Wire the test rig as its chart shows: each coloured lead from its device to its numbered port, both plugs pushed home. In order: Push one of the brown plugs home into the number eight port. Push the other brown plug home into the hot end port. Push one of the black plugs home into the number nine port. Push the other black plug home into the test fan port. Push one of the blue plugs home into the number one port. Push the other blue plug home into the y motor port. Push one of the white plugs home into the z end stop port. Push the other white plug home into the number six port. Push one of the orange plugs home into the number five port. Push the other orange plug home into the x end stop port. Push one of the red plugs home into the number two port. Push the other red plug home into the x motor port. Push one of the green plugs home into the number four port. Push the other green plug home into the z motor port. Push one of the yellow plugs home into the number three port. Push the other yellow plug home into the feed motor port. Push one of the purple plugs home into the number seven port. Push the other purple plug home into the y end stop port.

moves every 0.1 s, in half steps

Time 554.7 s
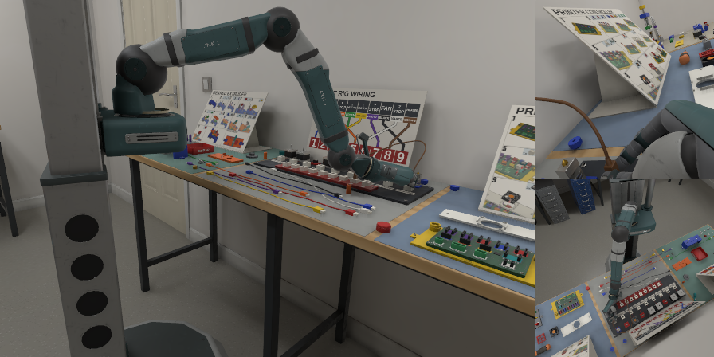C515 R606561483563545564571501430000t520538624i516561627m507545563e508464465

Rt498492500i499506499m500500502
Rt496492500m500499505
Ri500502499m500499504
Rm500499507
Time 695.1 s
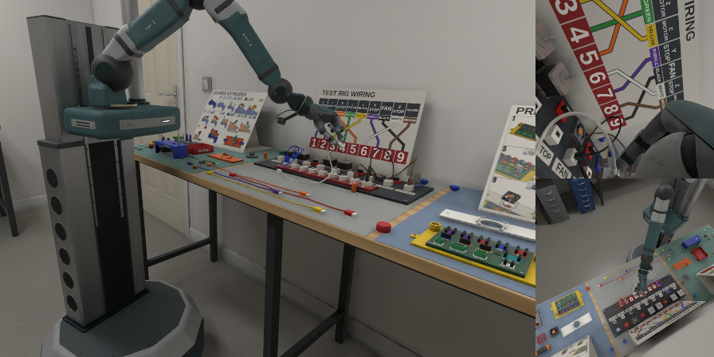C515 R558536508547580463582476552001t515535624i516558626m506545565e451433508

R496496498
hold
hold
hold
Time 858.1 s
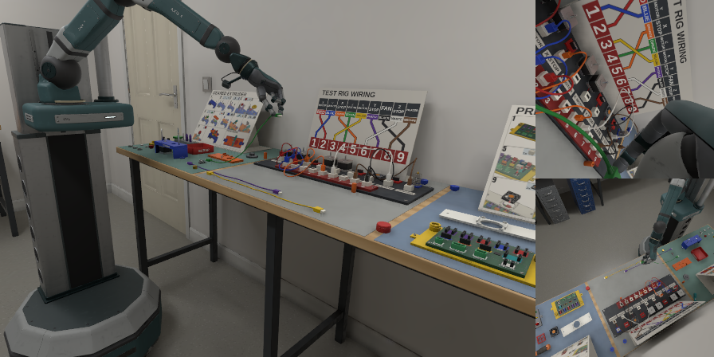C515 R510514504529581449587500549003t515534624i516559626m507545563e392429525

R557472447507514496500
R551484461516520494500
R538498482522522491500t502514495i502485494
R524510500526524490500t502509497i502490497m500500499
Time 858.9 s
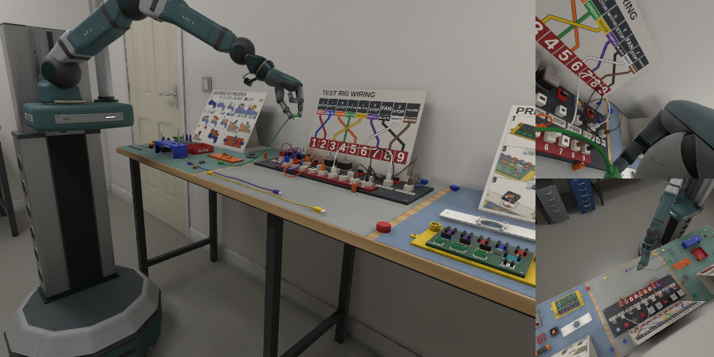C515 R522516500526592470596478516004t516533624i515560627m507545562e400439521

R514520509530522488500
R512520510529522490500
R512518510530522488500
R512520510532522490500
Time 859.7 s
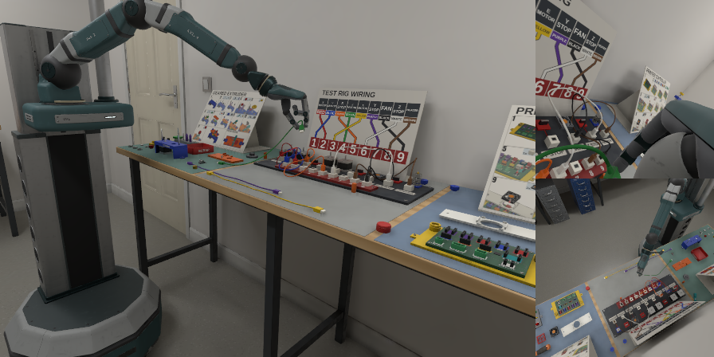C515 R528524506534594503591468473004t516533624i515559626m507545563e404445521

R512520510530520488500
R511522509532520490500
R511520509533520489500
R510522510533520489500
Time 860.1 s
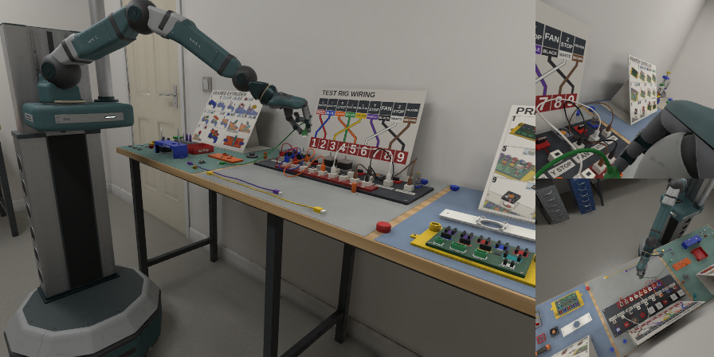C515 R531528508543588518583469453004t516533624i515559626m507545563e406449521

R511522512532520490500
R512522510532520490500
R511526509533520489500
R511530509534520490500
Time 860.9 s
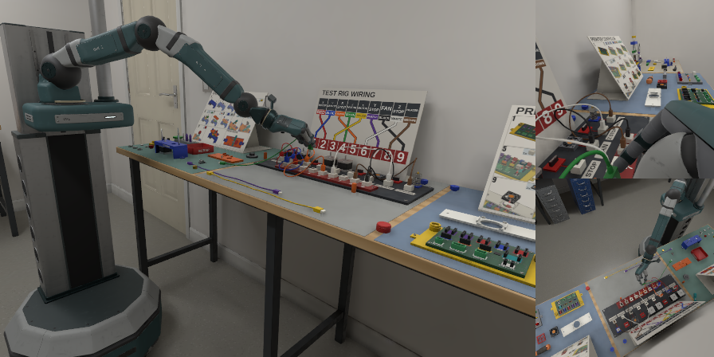C515 R536541514561567542564490424004t516533624i515559626m507545563e412460522

R505532506517508495500
hold
hold
R499498499500500500500
hold
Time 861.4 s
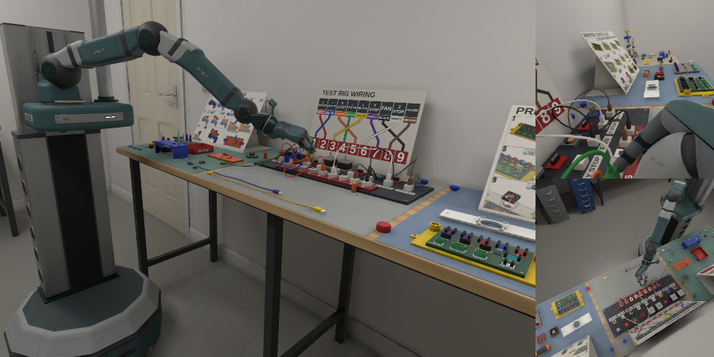C515 R537544514563564544562493422004t516533624i515559626m507545563e413464522

R503512500506504497500
R503526503511506498500
R503526503510504496500
R501510501504502499500
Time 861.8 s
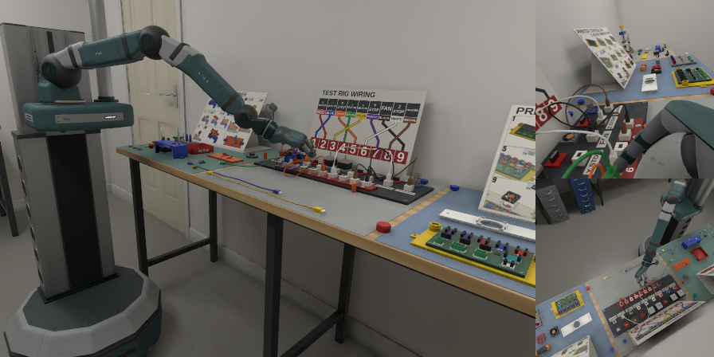C515 R537548515566560546559496420004t516533624i515559626m507545563e414467522

hold
hold
R500500500
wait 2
R504504504494496500500
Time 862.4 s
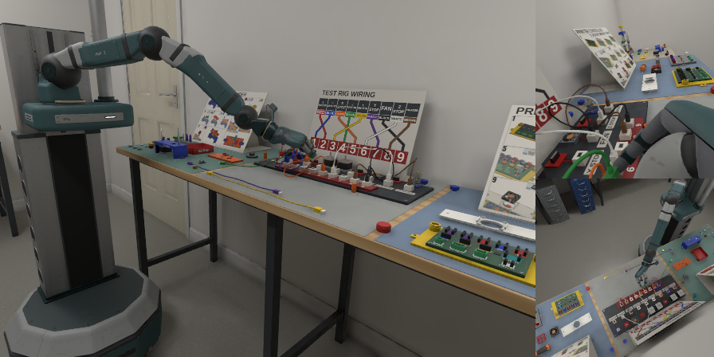C515 R537547515566560546559496420004t516533624i515559626m507545563e414467522

R508510509489492502500
R511514512486490505500
R511514512486490505500
R507520510489492502500
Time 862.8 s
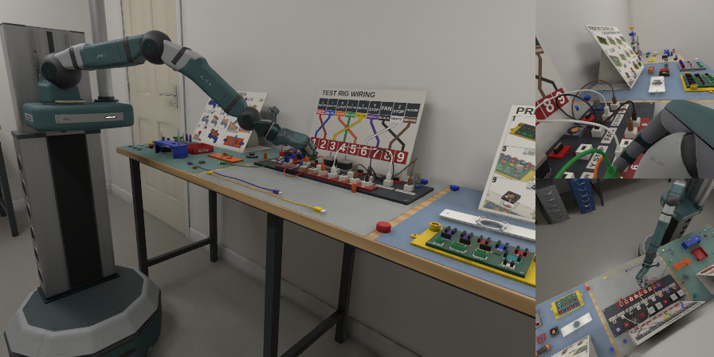C515 R539550517561566544564491424004t516533624i515559626m507545563e415471523

R505528509493494501500
R505524512
R504516516t500509498
R505506517500498500500
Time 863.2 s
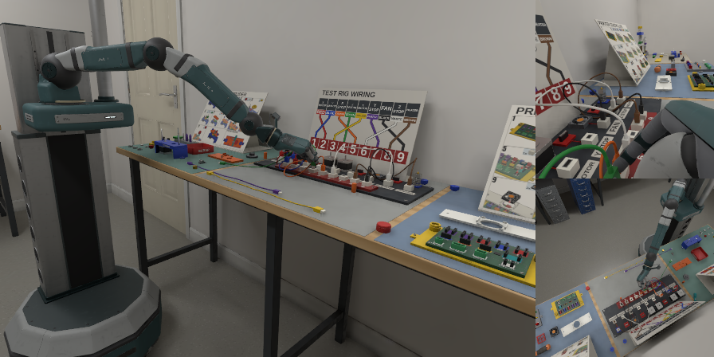C515 R540555519560567544566489426004t516533624i515559626m507545563e416475524

R505502517
R502500511500498500500
R500500506
hold
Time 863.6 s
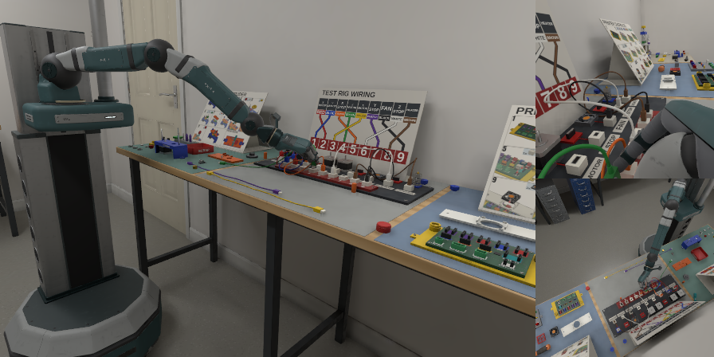C515 R541555522559567544567489427004t515533624i515560627m507545563e416476525

hold
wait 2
R500500500499500501500
R500500500497498503500
hold
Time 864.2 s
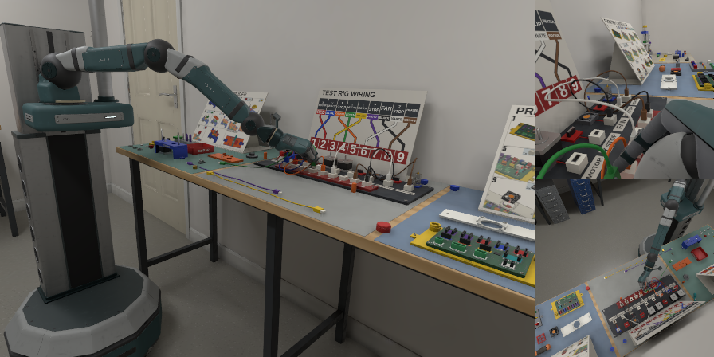C515 R541555522558569544568489428004t515533624i515560627m507545563e416476525

R501500501498498504500
R501502501
R500506500
R499508499
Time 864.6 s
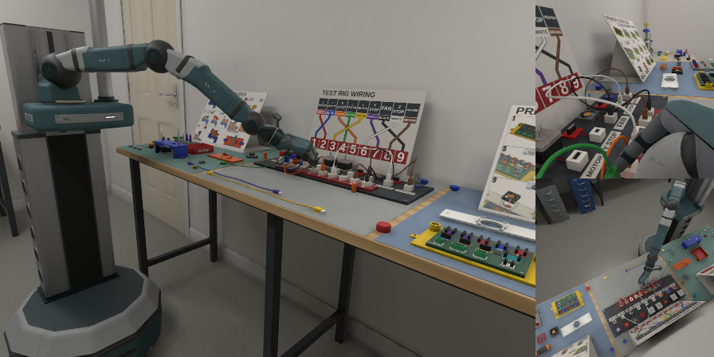C515 R541556522557570544568489428004t515533624i515560627m507545563e416476525

R499510499i502488496
R499508501t500510497i502486495
Rt501512497i503485495
Rt501514496i503483494
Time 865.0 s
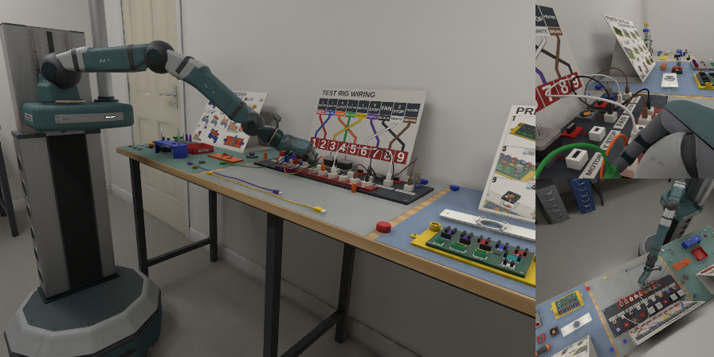C515 R541556522557570544568489428004t516533625i516559626m507545563e416477525

R500506500t501516495i503482494
Rt501520493i503478491
R496508496t502527489i505471487
R493510493t502528489i504470486
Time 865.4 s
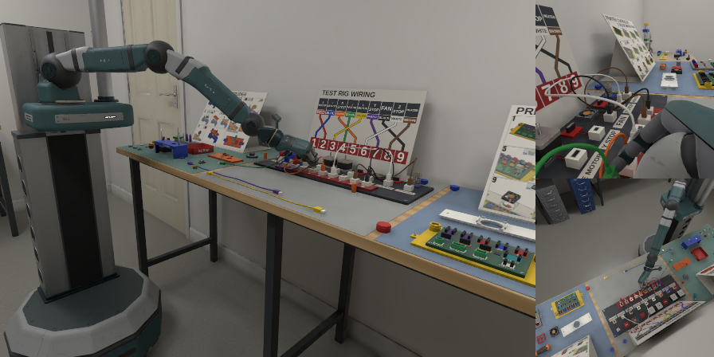C515 R540557522557570544568489428003t516533624i517558626m507545563e416477525

R493512493
R496514496t502528488
R501514501
R504516504
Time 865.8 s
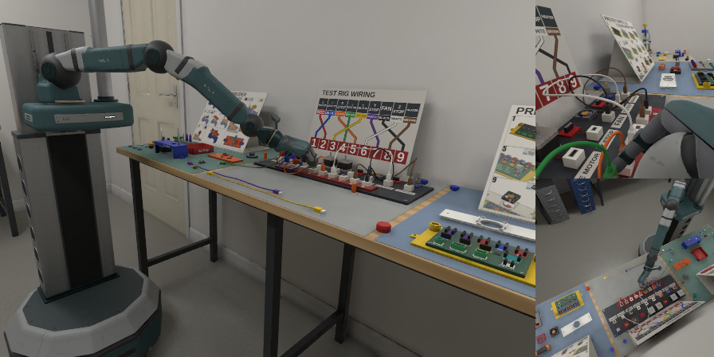C515 R540557522558569543568489428003t516534624i517558626m507545563e416477525

R504516504
R501518501
R496518498500500503500
R492520494
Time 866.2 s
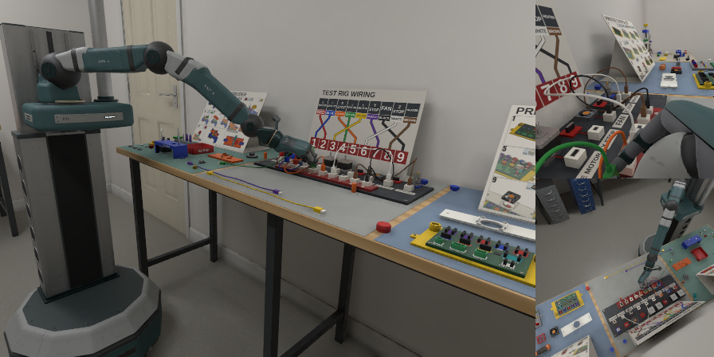C515 R540557522558569543568489428003t516534624i517558627m507545563e416478525

hold
R496520498
R503520503
R505520506
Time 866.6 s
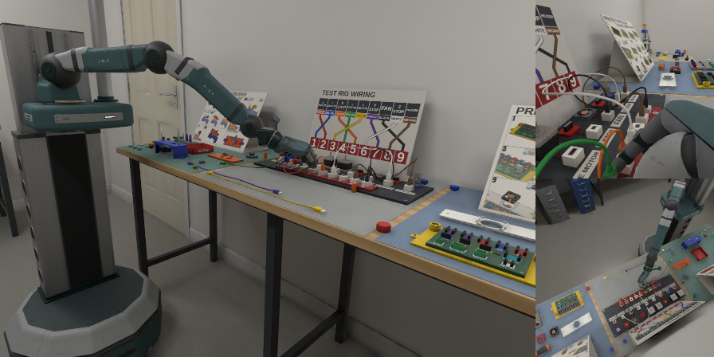C515 R540558521558569543568489428003t517534624i517558627m507545563e416477525

R504522504
R500524503
R497524500
R496524498
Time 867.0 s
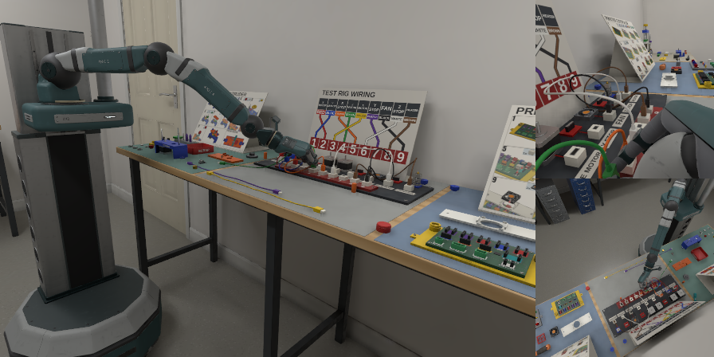C515 R540558522558569544568488428003t517534624i517558627m507545563e416478525

hold
hold
R500512500
R501504501
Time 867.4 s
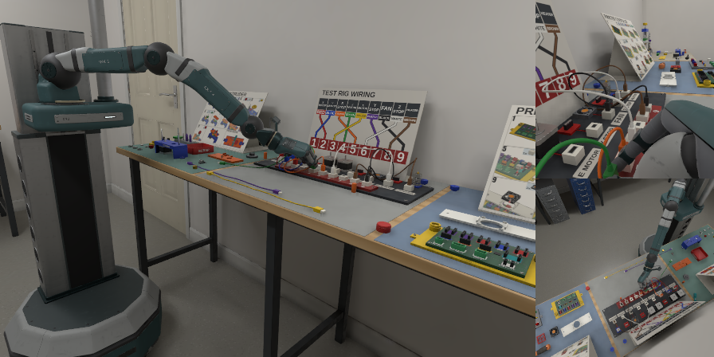C515 R540558521557569543568489428003t517534624i517558627m507545563e416478525

hold
R501504501
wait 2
R500502500t502525490i504472487
R500500500t500513496i501486494m500500502
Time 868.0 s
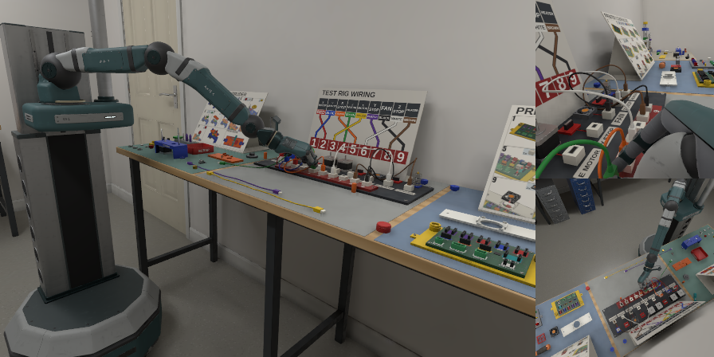C515 R540558521557570544568489428003t516534624i517559627m507545563e416478525

Rt499499499i499501498m500499506
R500500500t499494500i499507499m500499506
Rt499493500i499507499
R497496497t500493501i500507500m500500502
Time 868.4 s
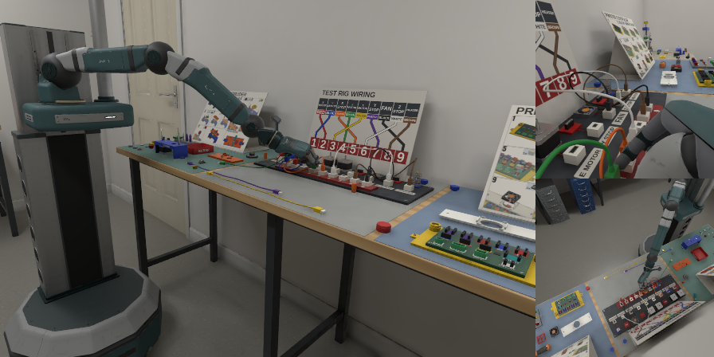C515 R540558522557570544568490428009t515530624i515564625m507544569e416478525

R488478490500502500500t500497500i500503500m500500502
R475458482i500500501
R470436479500504500500t500501500i500499500m499500502
R471428480m499500502
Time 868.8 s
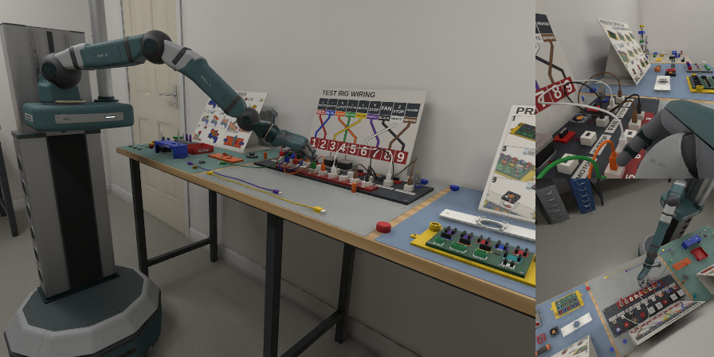C515 R536551519558570543567489427014t515527624i515567626m507544571e414468524

R481432485500502500500
R488448490500502500500i500499500m500500502
R493472495
hold
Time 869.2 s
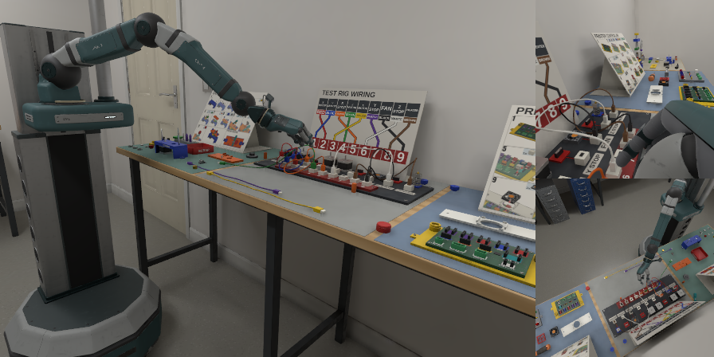C515 R533540516558570542566489426013t515527624i515566626m506544573e411457523

hold
hold
hold
R487498507505502509500
R474496513511504517500
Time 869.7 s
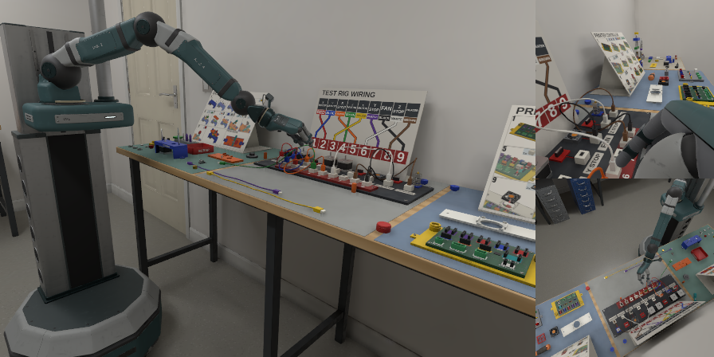C515 R532540516557570542566491425013t515527624i516566626m506544574e410457523

R461492520515506525500
R455494522517506530500
R452494525517508533500
R451494526518510535500
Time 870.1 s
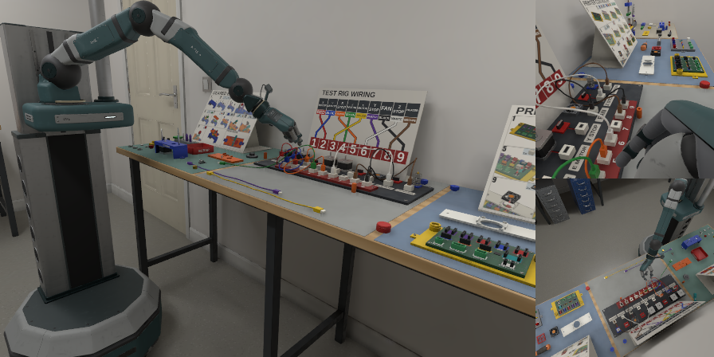C515 R523539521545575548562513422013t515527624i516566626m506544574e407449525

R449492528518510535500
R449494528517510536500
R449494528514510536500
R449494528514512536500
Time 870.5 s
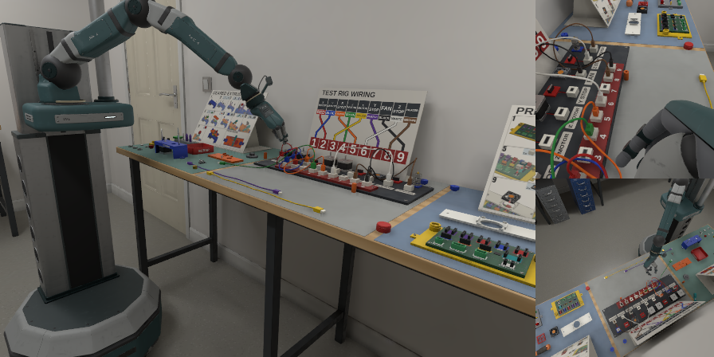C515 R512538527530579554550535421013t515527624i516566626m506544574e404443527

R448494529513512537500
R449494528511512536500
R449496528510514537500
R449496528508514539500
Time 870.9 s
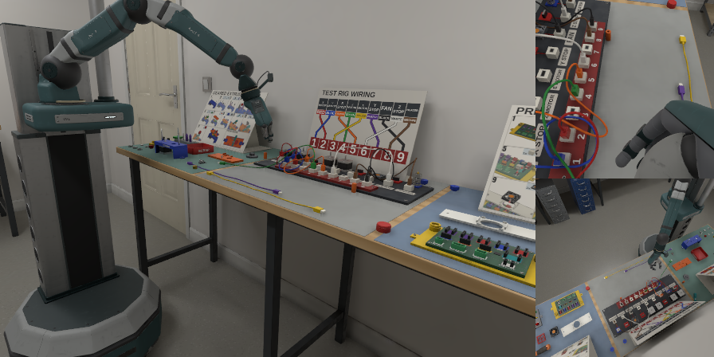C515 R501537532515580558531552420013t515527624i516566626m506544574e402440529

R449494531507514537500
R451494529504512537500
R452494528503512535500
R455496525503512533500
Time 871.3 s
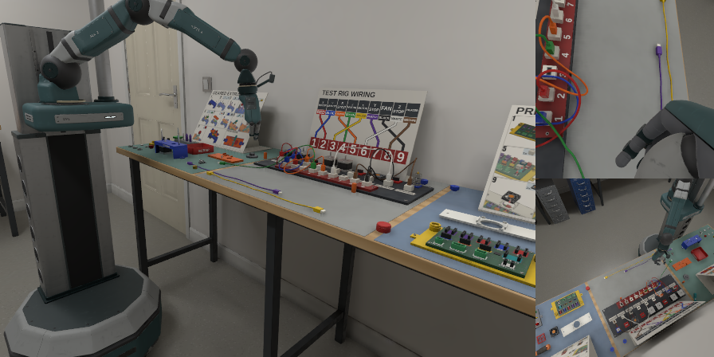C515 R490536538500580560508560420013t515527624i516566626m506544574e402441531

R464498520500510527500
R473498514501506521500
R486500508
hold
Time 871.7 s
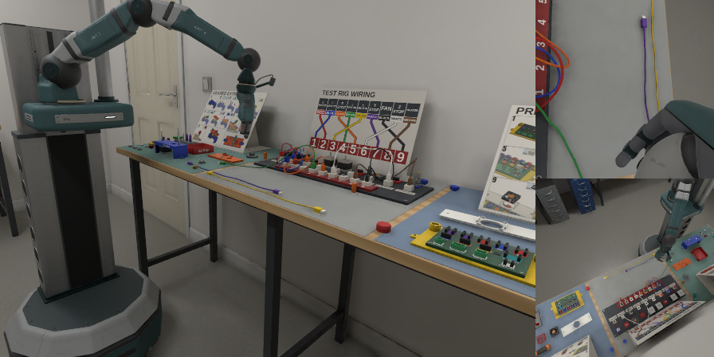C515 R484535541492579560495560420013t515527624i516566626m506544574e403442533

hold
hold
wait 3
R500502500
hold
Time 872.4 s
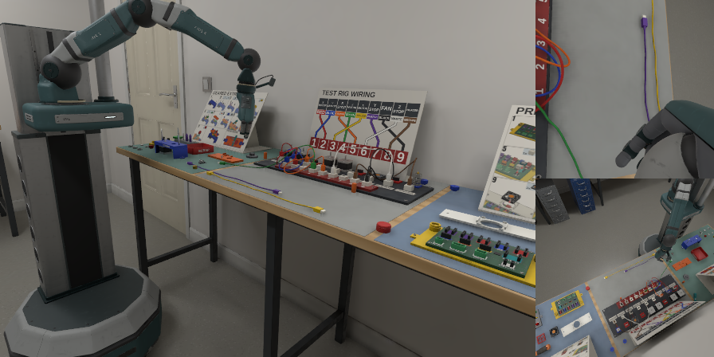C515 R484536541491579560495560420013t515527624i516566626m506544574e403442533

hold
hold
B504500502
B514500509
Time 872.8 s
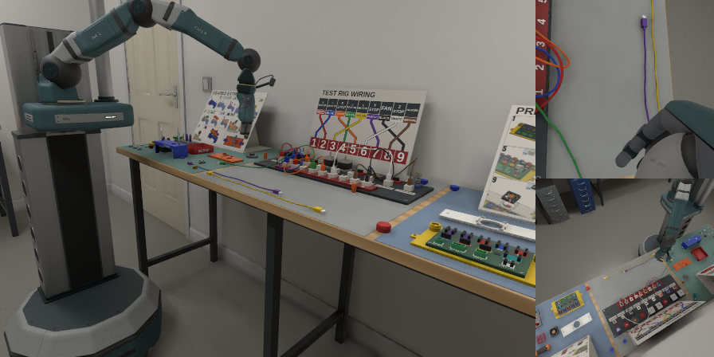C515 R484536540492579560495560420013t515527624i516566626m506544574e404442533

R500500497 B529501520
R503502497 B544502534
B555503543
B560503545
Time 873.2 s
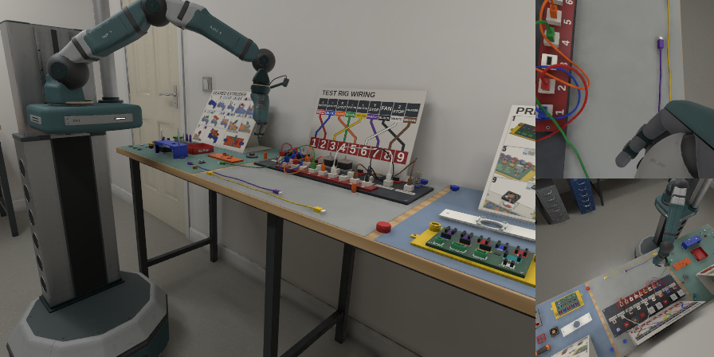C515 R497536540487579559501560420013t515527624i516566626m506544574e416442527

R500500500 B561504545
B557504542
B549503535
B536503524
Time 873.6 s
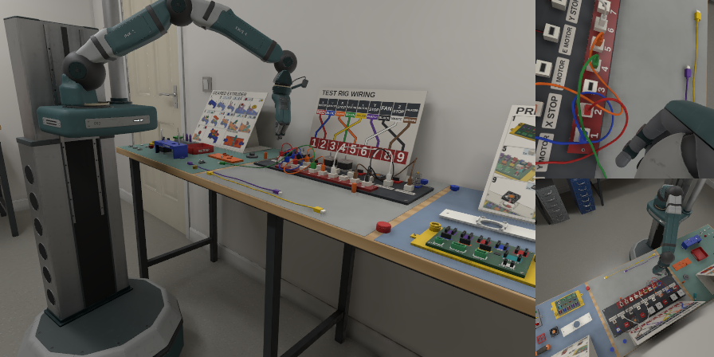C515 R513536543481579558509560421013t515527624i516566626m506544574e434442521

R497498500 B521502514
R496498498
hold
R499498499
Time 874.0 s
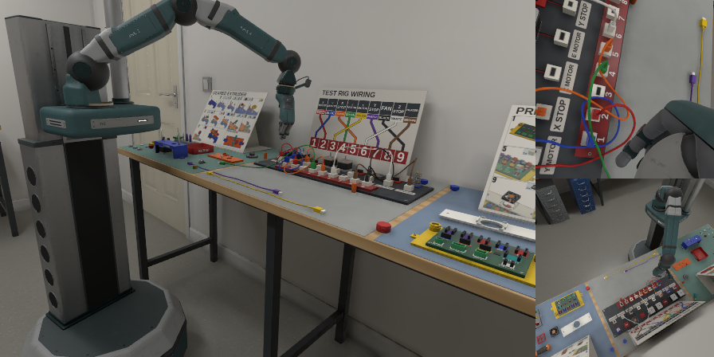C515 R515536544480579557511560421013t515527624i516566626m506544574e438442520

hold
hold
hold
hold
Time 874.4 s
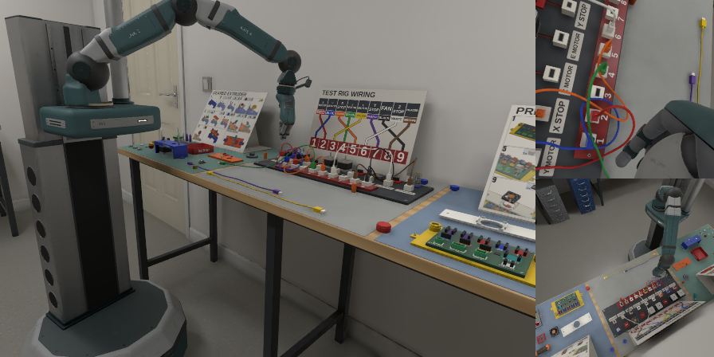C515 R515536543480579557511560421013t515527624i516566626m506544574e438442520

R483500505497502508500 B500500500
R464500511495506518500
R447500519492508527500
R440500520490510531500
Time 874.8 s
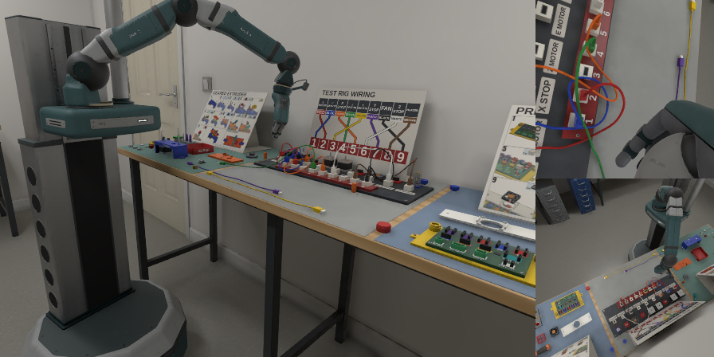C515 R507536546472578555499558418013t515527624i516566626m506544574e438442522

R434500523487510533500
R433500524486508535500
R430500524483508535500
R430502524483506535500
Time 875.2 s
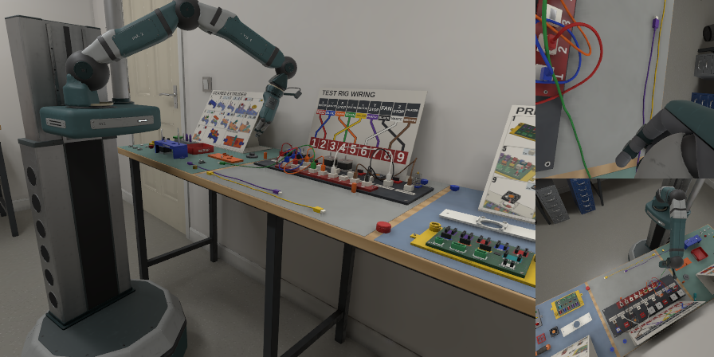C515 R492536550458576549481546413013t515527624i516566626m506544574e438444526

R431502523482506533500
R433502524479504533500
R433504524478504532500
R433508524476502530500
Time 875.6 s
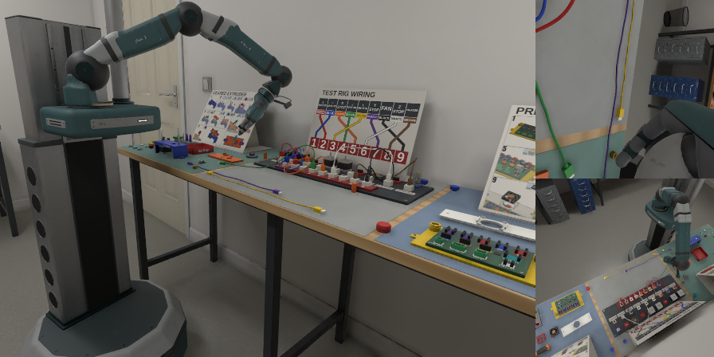C515 R478536555443572540470527408013t515527624i516566626m506544574e438448532

R433524524476500530500
R434544523475498529500
R447566519478498523500
R458576514484498518500
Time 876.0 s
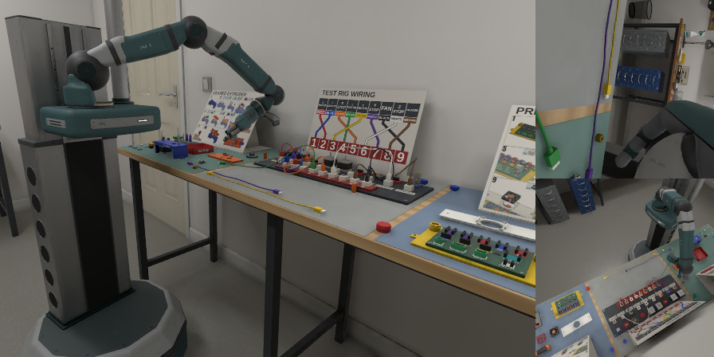C515 R465546559430566528468505405013t515527624i516566626m506544574e440456540

R471570507488498511500
R483554505493498507500
R493530501
hold
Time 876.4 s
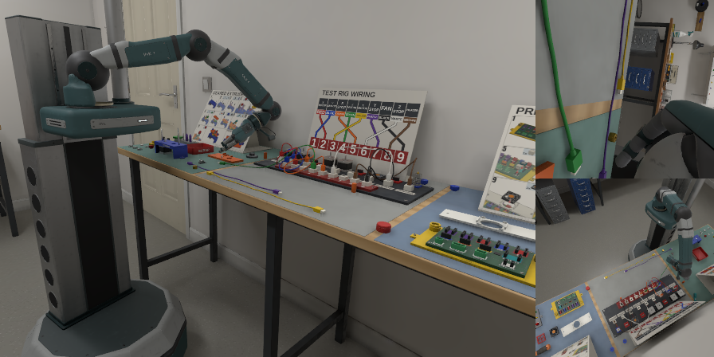C515 R461555559427564524469500405013t515527624i516566626m506544574e442466543

hold
hold
hold
hold
R501526499500500500500
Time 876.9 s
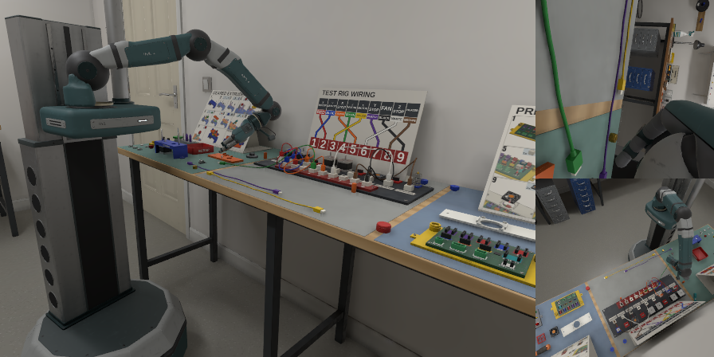C515 R461555559427564524469500405013t515527624i516566626m506544574e442466543

R501554499
R501564499
R501552499
R501532499
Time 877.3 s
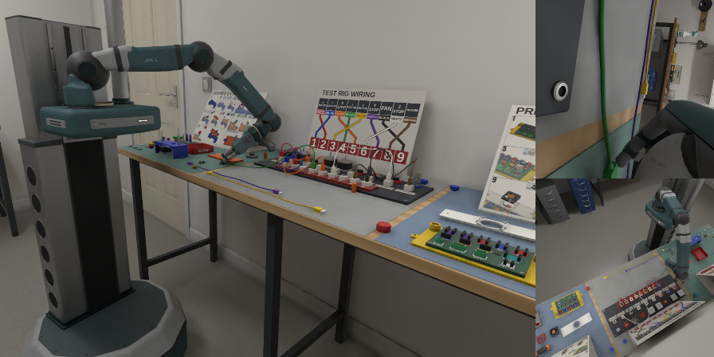C515 R462567559427564524468500405013t515527624i515566625m506544574e444474544

hold
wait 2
Rt501505500i501495500
hold
Rt501505500i501494500
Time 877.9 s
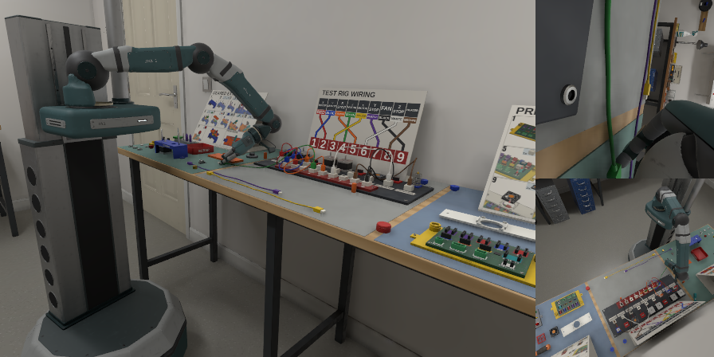C515 R462567559427564524468500405009t514530624i515565626m506544574e444476544

Rt501505500i501492499
Ri501491499
Rt500505500i501491499
Rt500505500i501490499
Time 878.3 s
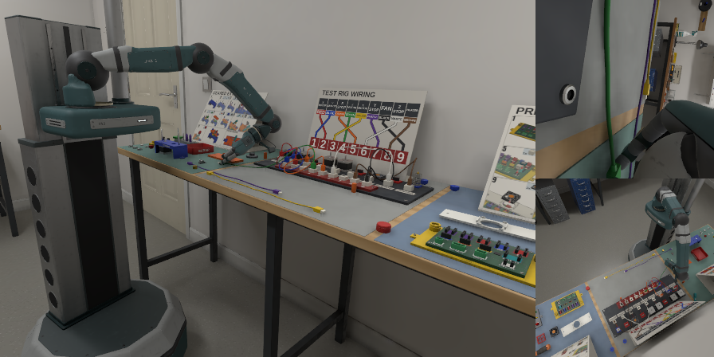C515 R462567559427564524468500405004t515534625i515563627m506544574e444476544

Rt501506498i502490497
Rt502511496i503484494m500499497
Rt502516493i504478491m500500497
R501490499i504479492m500500497
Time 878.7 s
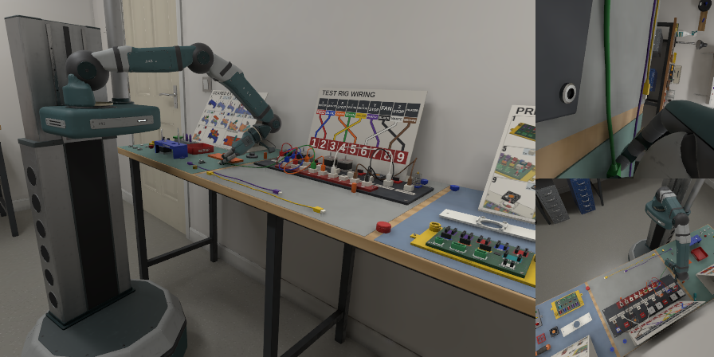C515 R462567559427564524468499405002t515536624i515562626m506544572e444476544

R503466497503500497500t502516494m500500497
R512440495507500493500t502514495i503483494m500500497
R524426491513500485500t501509498i501488497m500500497
R539432489519500480500t501508498i500490497m500500497
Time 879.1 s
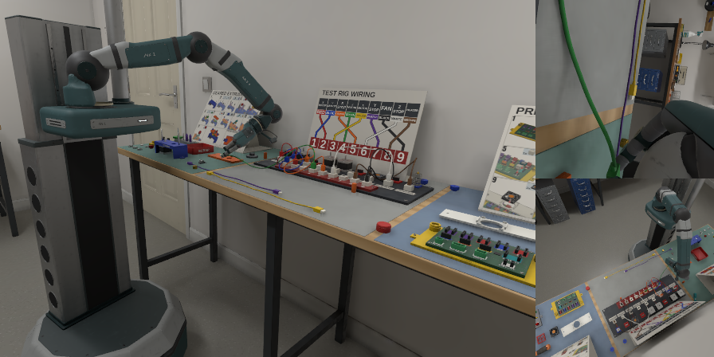C515 R464557558430566528468506405002t515535624i517561626m506544568e442465541

R546452488524498475500m500500497
R549468485524498473500m500500497
R549474485525496471500t502510497m500500497
R549474485524494470500
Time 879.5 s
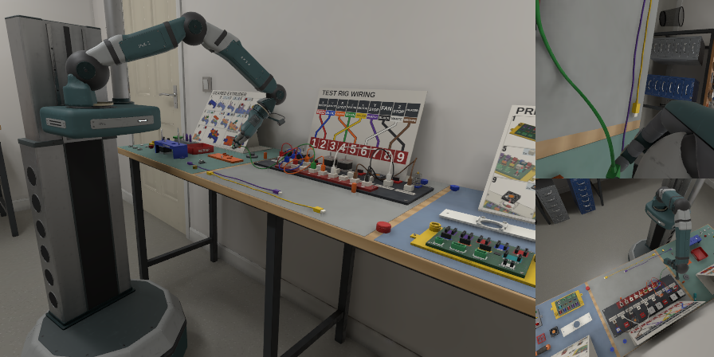C515 R475549556443572539473528408003t515534624i515560626m506544565e440453535

R549476485521494470500
R550476486520494468500
R550476486520492468500
R549474488518492467500
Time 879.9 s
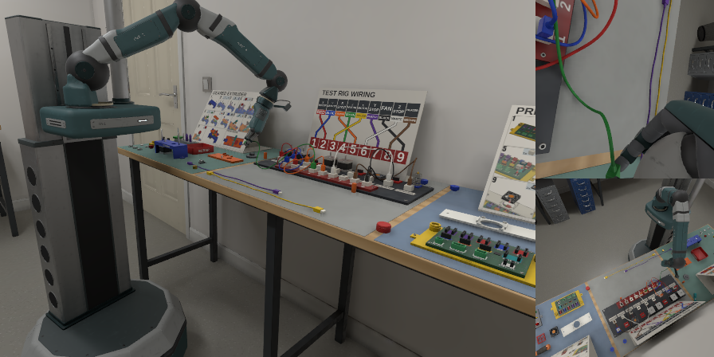C515 R485545554456576548485546413003t515534624i515560626m506544564e437444530

R549474488515492467500
R549476488515490467500
R550476486514490465500
R547478486513490467500
